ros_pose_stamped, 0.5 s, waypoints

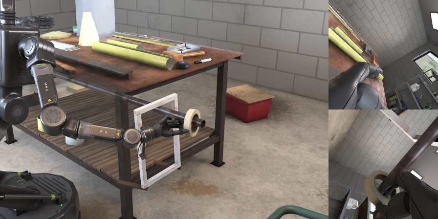R 326 -788 766, 44 -90 6, 88 44 19, 11, tips 16 34 124, 24 61 125, 7 60 125, -10 43 56, -22 42 51. L 392 266 1088, 8 -99 8, -100 -7 7, 96, tips 15 12 123, 21 -106 124, 4 -106 125, -13 -107 122, -28 -104 102. Camera -768 -1637 1410, 70 61 -38, 66 -75 -1
right_pose: {position: {x: 0.3258, y: -0.7883, z: 0.7664}, orientation: {x: 0.417, y: 0.545, z: -0.324, w: 0.651}}
right_gripper: {position: 0.0114}
right_thumb: {thumb_x: 0.0156, thumb_y: 0.0337, thumb_z: 0.1241}
right_index: {index_x: 0.0237, index_y: 0.0606, index_z: 0.1248}
right_middle: {middle_x: 0.0072, middle_y: 0.0597, middle_z: 0.1251}
right_ring: {ring_x: -0.0101, ring_y: 0.0435, ring_z: 0.0558}
right_little: {little_x: -0.0220, little_y: 0.0416, little_z: 0.0508}
left_pose: {position: {x: 0.3920, y: 0.2656, z: 1.0883}, orientation: {x: 0.514, y: -0.444, z: 0.521, w: 0.517}}
left_gripper: {position: 0.0960}
left_thumb: {thumb_x: 0.0150, thumb_y: 0.0120, thumb_z: 0.1231}
left_index: {index_x: 0.0211, index_y: -0.1057, index_z: 0.1242}
left_middle: {middle_x: 0.0040, middle_y: -0.1062, middle_z: 0.1253}
left_ring: {ring_x: -0.0126, ring_y: -0.1069, ring_z: 0.1215}
left_little: {little_x: -0.0281, little_y: -0.1044, little_z: 0.1022}

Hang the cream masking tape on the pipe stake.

right_pose: {position: {x: 0.3284, y: -0.7728, z: 0.7522}, orientation: {x: 0.427, y: 0.531, z: -0.323, w: 0.656}}
right_gripper: {position: 0.0005}
right_thumb: {thumb_x: 0.0176, thumb_y: 0.0417, thumb_z: 0.1221}
right_index: {index_x: 0.0237, index_y: 0.0586, index_z: 0.1248}
right_middle: {middle_x: 0.0062, middle_y: 0.0547, middle_z: 0.1230}
right_ring: {ring_x: -0.0103, ring_y: 0.0437, ring_z: 0.0556}
right_little: {little_x: -0.0217, little_y: 0.0415, little_z: 0.0507}
